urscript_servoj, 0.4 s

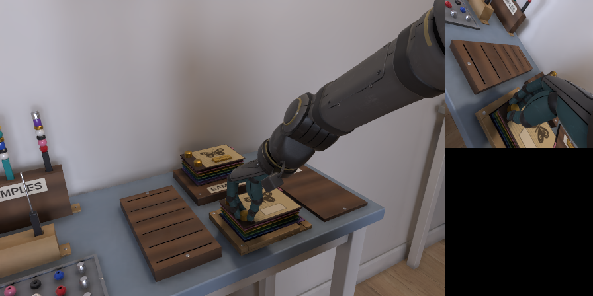R joints 25 8 14 118 34 23 -53, 493 -32 58, 0 -1 -100, 97 23 0, 8, tips 12 29 105, 21 49 105, 5 51 105. Torso joints 425. Base. Camera 99 268 399, 77 -50 -40, -55 -84 -2
servoj([0.4281, 0.1414, 0.2369, 2.0623, 0.5847, 0.4080, -0.9168])
rq_move(229)
set_thumb([0.012, 0.029, 0.105])
set_index([0.021, 0.049, 0.105])
set_middle([0.005, 0.051, 0.105])
set_torso([0.425])
set_base([0.000, 0.000, 0.0000])

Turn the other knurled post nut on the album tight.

servoj([0.4252, 0.1424, 0.2356, 2.0615, 0.5804, 0.4050, -0.9084])
rq_move(210)
set_thumb([0.012, 0.025, 0.105])
set_index([0.021, 0.052, 0.105])
set_middle([0.005, 0.054, 0.105])
set_base([0.000, 0.000, -0.0001])
